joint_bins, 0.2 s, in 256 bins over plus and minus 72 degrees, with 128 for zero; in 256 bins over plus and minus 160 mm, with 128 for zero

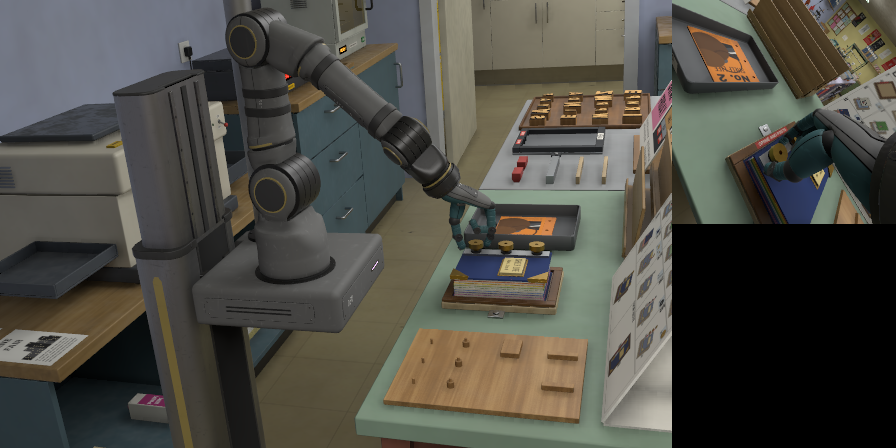R joints 7 -10 -5 139 45 27 -70, 395 -4 70, -1 0 -100, 93 37 -1, 18, tips 12 18 105, 13 60 105, 5 36 62. Torso joints 505. Base. Camera 635 -1274 588, -34 88 -34, 94 32 -10

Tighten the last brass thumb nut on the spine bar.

127 142 121 113 126 157 94 57 128 128 128 128 128 128 128 128 128 128 128 128 128
